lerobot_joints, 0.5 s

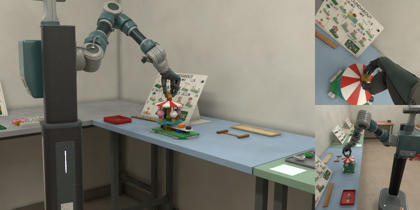R joints 134 27 88 131 116 55 71, 107 -575 191, 1 0 -100, 32 -95 1, 23, tips 14 27 125, 24 65 125, 6 66 125, -10 43 56, -22 42 51. Torso joints 656. Base. Camera -1556 307 424, 89 -44 -15, -44 -90 0
{"j1.pos": 133.7, "j2.pos": 27.1, "j3.pos": 88.0, "j4.pos": 130.8, "j5.pos": 116.4, "j6.pos": 55.1, "j7.pos": 70.9, "grip.pos": 24, "thumb_x.pos": 13.9, "thumb_y.pos": 26.9, "thumb_z.pos": 124.6, "index_x.pos": 23.6, "index_y.pos": 64.8, "index_z.pos": 125.1, "middle_x.pos": 5.9, "middle_y.pos": 65.7, "middle_z.pos": 125.1, "ring_x.pos": -10.3, "ring_y.pos": 42.9, "ring_z.pos": 55.6, "little_x.pos": -22.2, "little_y.pos": 42.2, "little_z.pos": 51.0, "t1.pos": 655.5, "forward.pos": 0.0, "left.pos": 0.0, "turn_left.pos": 0.0}

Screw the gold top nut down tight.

{"j1.pos": 139.3, "j2.pos": 41.8, "j3.pos": 80.5, "j4.pos": 110.4, "j5.pos": 86.1, "j6.pos": 85.4, "j7.pos": 33.3, "grip.pos": 35, "thumb_x.pos": 14.1, "thumb_y.pos": 22.1, "thumb_z.pos": 124.3, "index_x.pos": 23.6, "index_y.pos": 69.9, "index_z.pos": 124.9, "middle_x.pos": 6.0, "middle_y.pos": 70.2, "middle_z.pos": 124.9, "ring_x.pos": -10.2, "ring_y.pos": 40.4, "ring_z.pos": 63.5, "little_x.pos": -22.0, "little_y.pos": 40.3, "little_z.pos": 55.6, "t1.pos": 655.5, "forward.pos": -0.1, "left.pos": 0.0, "turn_left.pos": 0.0}
